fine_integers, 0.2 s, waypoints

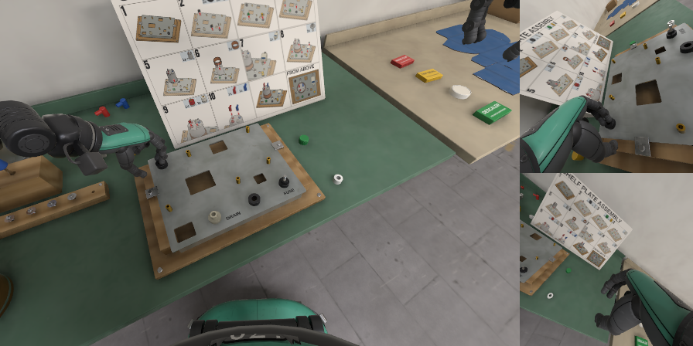R 434 -325 339, -1 -3 -100, 94 34 -2, 36, tips 15 21 125, 24 72 125, 7 72 125, -10 40 66, -21 39 59. L 449 232 71, 3 -1 -100, -81 59 -3, 33, tips 15 -21 124, 23 -69 125, 6 -70 125, -10 -40 66, -21 -39 59. Base. Head -2 47. Camera 135 -4 472, 58 -2 -82, -4 -100 0
43375,-32520,33877,17993,25624,-488,3563,1470,2127,12457,2384,7212,12516,662,7167,12504,-982,3997,6567,-2131,3861,5932,44925,23221,7117,-14194,27776,-417,3340,1488,-2148,12440,2326,-6928,12471,644,-7048,12476,-990,-4028,6610,-2147,-3873,5936,0,0,0,-361,8177

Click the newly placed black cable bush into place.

43585,-32431,33866,17996,25633,-510,3575,1478,2140,12457,2371,7236,12538,665,7173,12500,-987,3992,6571,-2074,3868,5884,45515,23623,8384,-14266,27899,-49,4186,1490,-1979,12440,2423,-7794,12655,640,-7587,12653,-998,-4042,6544,-2082,-3866,5915,1,-19,-3,-365,8176
